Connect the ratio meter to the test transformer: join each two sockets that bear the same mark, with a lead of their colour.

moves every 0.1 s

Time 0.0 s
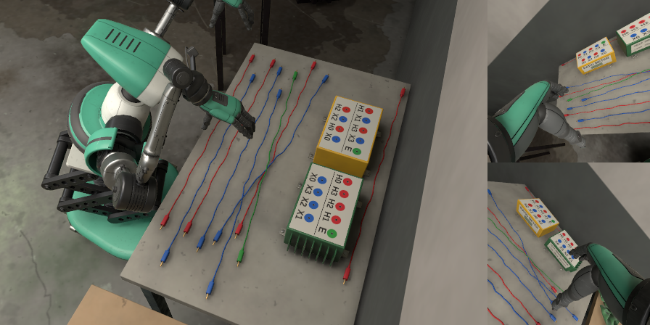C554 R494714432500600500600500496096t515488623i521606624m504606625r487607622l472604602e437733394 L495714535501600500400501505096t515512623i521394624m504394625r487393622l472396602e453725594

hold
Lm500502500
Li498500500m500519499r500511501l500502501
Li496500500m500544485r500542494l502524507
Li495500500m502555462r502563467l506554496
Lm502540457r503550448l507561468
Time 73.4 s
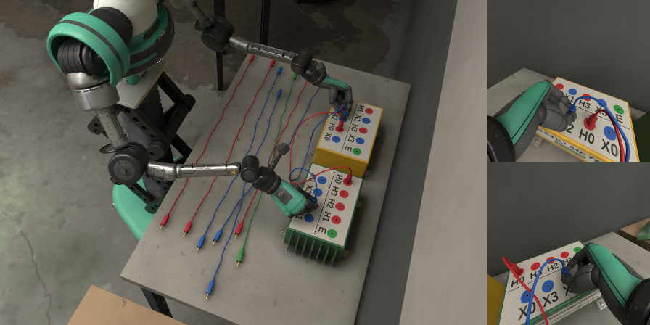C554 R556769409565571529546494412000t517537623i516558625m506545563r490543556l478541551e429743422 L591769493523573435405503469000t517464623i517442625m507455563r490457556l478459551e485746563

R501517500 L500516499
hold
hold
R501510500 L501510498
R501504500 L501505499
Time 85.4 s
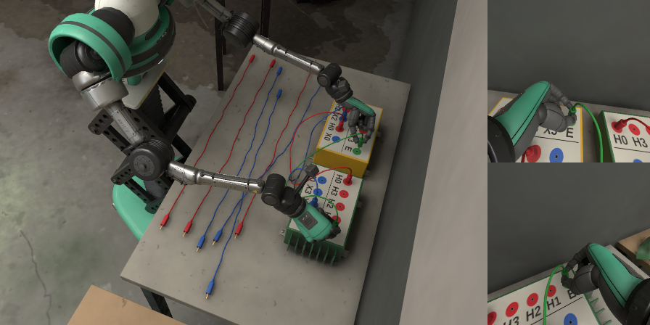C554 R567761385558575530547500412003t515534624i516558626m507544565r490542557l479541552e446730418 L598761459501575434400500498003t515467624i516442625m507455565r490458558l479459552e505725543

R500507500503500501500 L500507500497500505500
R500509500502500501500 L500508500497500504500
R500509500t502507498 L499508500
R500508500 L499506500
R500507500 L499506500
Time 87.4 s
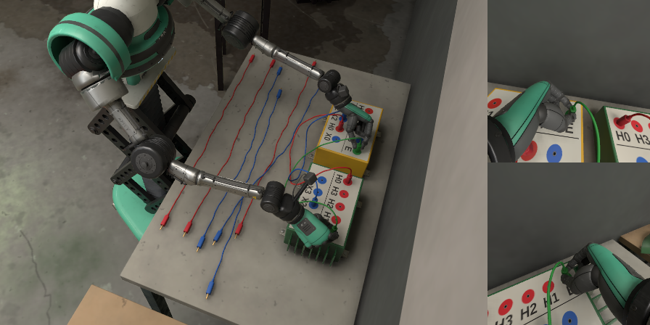C554 R567768385559574532547502412000t517537623i516558626m507545563r489543556l478542551e447730419 L597769459498573431400495499000t516464623i516443625m506455563r490458556l478458551e505723539

R500518502 L499517500
R500518502 L499516500
Lt505463480i508538476r500499500
hold
Rt503536480i508461476r500501500
hold
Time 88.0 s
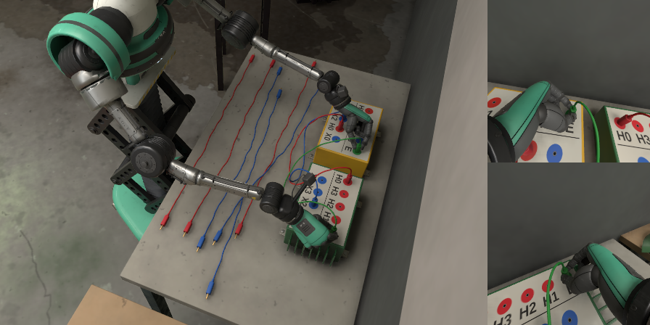C554 R567769385559574532547501411000t517537623i516558626m507545563r489543556l478542551e447731420 L597769459498572431400496499000t516464623i517443625m506455563r490457556l478458551e505723539

R501512501 L499512499
R501507501 L499507500
R501503500 L500503500
R500500500 L500499500
R500499500 L500498500
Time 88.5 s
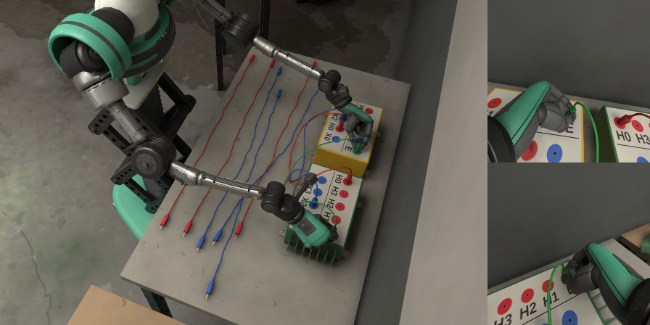C554 R567769385558575532547503412000t516536623i516558626m507545563r490543556l478542551e447731419 L597768459497573432400495499000t515465623i516443625m506455563r490457556l478458551e505724540

hold
Lt505469485i507533482m500500499r500500499
Rt503530485i506467482m500501499r500500499l500500499 Lt504477491i505526488m500499498r500499498l500499499
Rt502523491i505473488m500501498r500501498 Lt503483494i503519492
Rt501516494i503480492 Lr500500499
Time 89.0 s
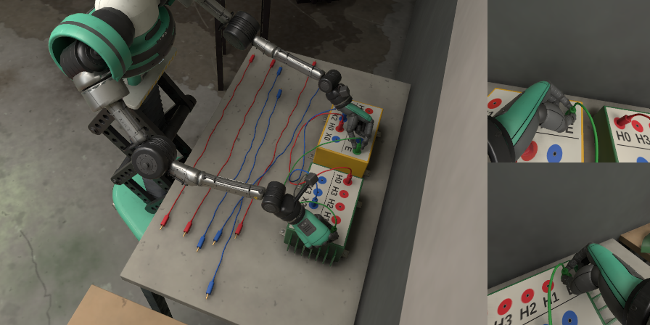C554 R567769385557575533547503412001t515535624i516558626m507545562r490544555l478542550e447731419 L598768459497573432400494499002t514466624i516443625m506454561r490456555l478457550e505724540

Rt501513496i502485495m499500500r500500499 Lt503486496i503515495m500500501
Rt501505498i501495498m500500501r500499501 Lt501495499i501505499
Rt500501500i501500500 L499500500t500500499i500499500m500501500
Rt500500499i500501500 Lt500501499
R499499500t500499500i500501500 L499498501t500501499i499499499
R496493498t501498499i500502499 L500492505t500502500i499498499
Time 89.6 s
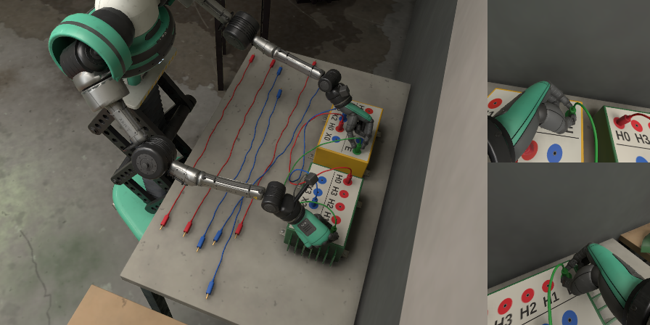C554 R567769385557575533547503412005t515533624i516561626m507546562r490543556l478542550e447731419 L597768459497573432400494499005t514468623i515440626m506455562r490457555l478457550e505724540

R491485496t500496500i499505499m500499502r500500501l500499501 L500485511t500504500i499495499m500500502r500501502l500501501
R483474496497499502500m500500504r500497503l501498505e483501486 L499476520503501499500t500503501m500501507r500502506l501502504
R476469497494498506500i499503500m499498507r500498506l501499504 L498470528507502498500m500501505r500501505l501503506
R473469499491496509500t500499501m499499504r500499504l501499506 L497470533512504497500m500501507r500500505l500501504
R472475501489494511500i500499500m499499506r500500503 L497476536516505496500t501500500i500501500m500500505r500501505l501502503
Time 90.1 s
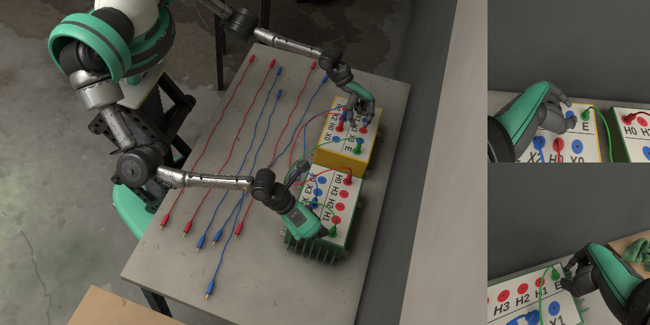C554 R557757384551581528549500413010t515529624i515565625m506544568r490541561l478540555e438731413 L597756471498579439400498501010t514471624i515435625m506457568r490458560l478460555e505727551

R471481503487494512500m500500505r500500502l500499504 L496481537517505495500t501500500m500500505l501502503
R469485506487494513500m500500505r500500502 L496485538518505495500r500502503l501501504
R468489508487494513500r500500502 L495490539518506495500m500500502r500500502
R467493508487494513500r500500502l501500501 L495493540518506495500m500500502e503495529
R467498509487494513500r500500502 L494497541518506496500r500500501
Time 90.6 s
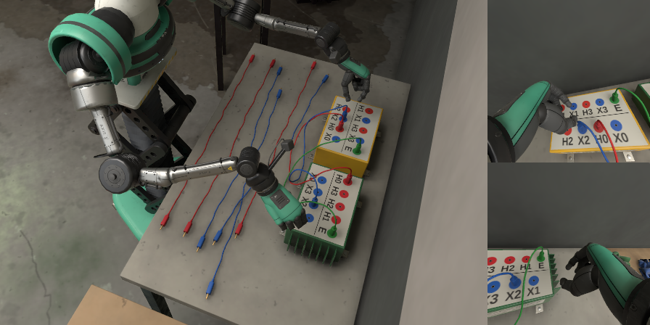C554 R540750386529595511558491419010t515529624i515564625m506543574r490540564l478539559e429729406 L595750492502595467401506510010t515471624i515436625m507457573r490460565l479461559e507726565

R467500510487494513500r500500502 L495499541518505496500
R467503510487494513500 L494503540517505495500
R467506510487494513500e482493489 L494505540517506495500
R468509510487494513500 L494508540518506495500
R468512510487495513500 L495509539518505495500
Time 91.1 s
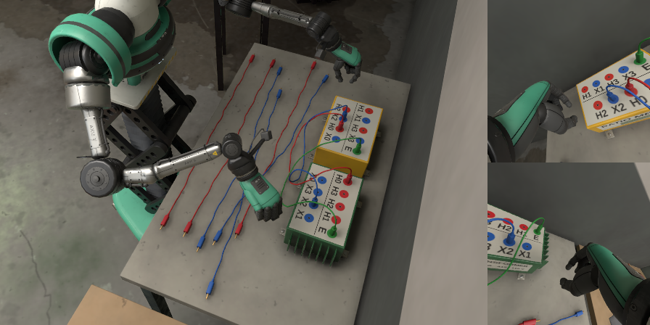C554 R520753391505599487569487429010t515529624i515564625m506543574r490540566l479539560e419727401 L592752517511599502403510524010t515471624i515436625m507457574r490460566l479461560e505725580

R469514509487495513500 L494511539517505495500
R470516509487494513500 L494514538517505496500
R471518509488494513500 L494517538518505495500
R472520508488495513500 L494518537518505495500
R474523508487495513500 L494521536517505495500
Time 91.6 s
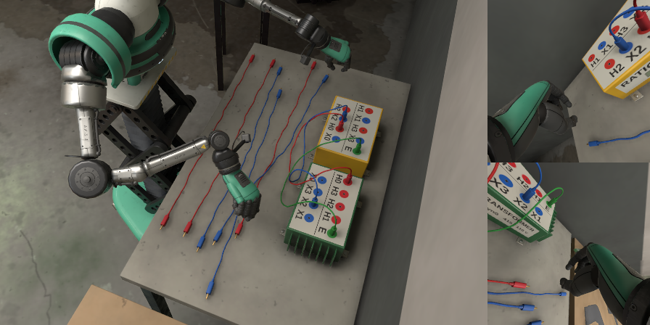C554 R506761394487593466578488438010t515529624i515564625m506543574r490540566l479539560e411726399 L590759536521594529407510534010t515471624i515436625m507457574r490460566l479461560e500724594

R475524507487495513500 L495523534517505495500
R477527507487495513500 L495527533518505495500
R479529506487494512500 L495529531518505495500e491497514
R482532506487494512500 L495532528517505495500
R484533505487495512500 L496534525517505495500
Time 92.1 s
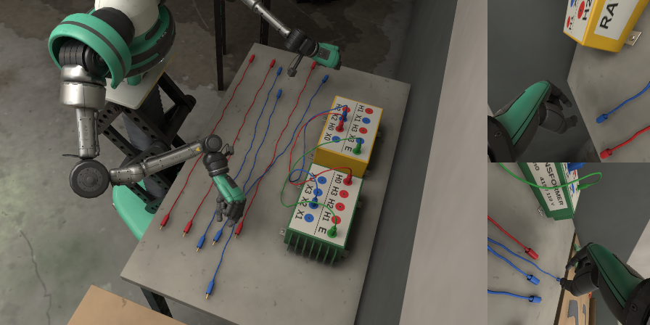C554 R493777397471575441586494450010t515529624i515564625m506543574r490540566l479539560e408728401 L588774555534576556411506546010t515471624i515436625m507457574r490460566l479461560e494723602

R488533504488495512500 L496537520517505495500
R492532503489495511500e508510509 L497537513515505496500
R495527502492497508500 L498531507511504497500
R498521501494498505500 L499523503507502498500
R499512501 L499513501503501499500
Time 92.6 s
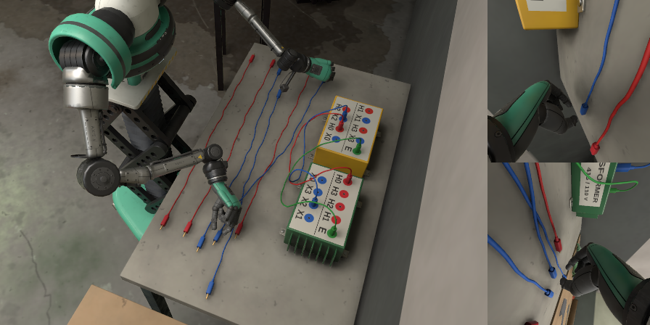C554 R489791398464560428590500455010t515529624i515564625m506543574r490540566l479539560e412734406 L587790561541561568415500552010t515471624i515436625m507457574r490460566l479461560e492728599

hold
hold
hold
R500505500 L500504500500499500500
R499510501 L501509500
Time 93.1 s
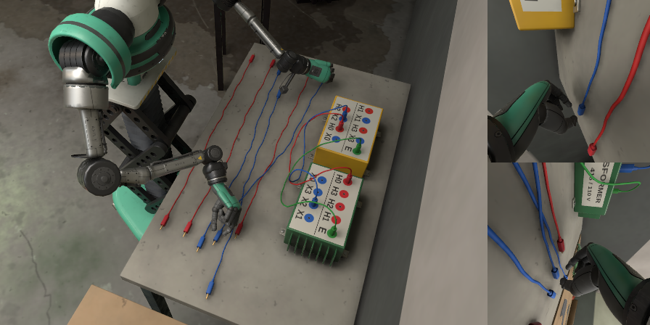C554 R489792398465560428589500455010t515529624i515564625m506543574r490540566l479539560e412734407 L587791561541560568415500552010t515471624i515436625m507457574r490460566l479461560e491729598

R499512501 L501512500500499500500
R500512501 L500512499500499500500
R500510500 L500510500
R500507500 L500507500
R500503500 L500503500
